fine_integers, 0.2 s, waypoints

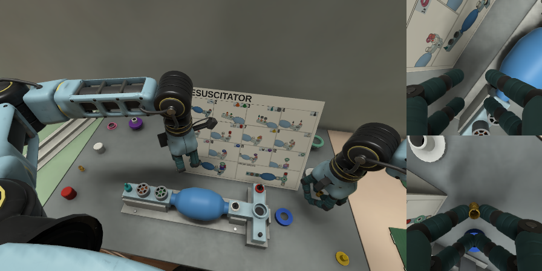R 436 -152 81, 1 0 -100, -65 -76 0, 7, tips 19 -11 130, 19 12 131, -19 5 130, -19 -6 130. L 362 200 132, 0 0 -100, -68 -74 0, 22, tips 19 19 131, 19 -19 131, -19 -19 131, -19 19 131. Base. Camera 123 32 583, 58 27 -77, 42 -91 0
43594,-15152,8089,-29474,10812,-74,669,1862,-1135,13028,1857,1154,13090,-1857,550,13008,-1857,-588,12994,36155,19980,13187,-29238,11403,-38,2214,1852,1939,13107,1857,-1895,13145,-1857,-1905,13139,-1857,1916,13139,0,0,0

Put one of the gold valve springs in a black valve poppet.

41748,-9414,10737,-29289,11327,-61,0,1862,-363,12677,1857,-106,12518,-1857,-507,12457,-1857,464,12546,36167,19986,13186,-29235,11401,-36,2172,1852,1871,13183,1857,-1905,13139,-1857,-1915,13134,-1857,1928,13134,-1,3,0
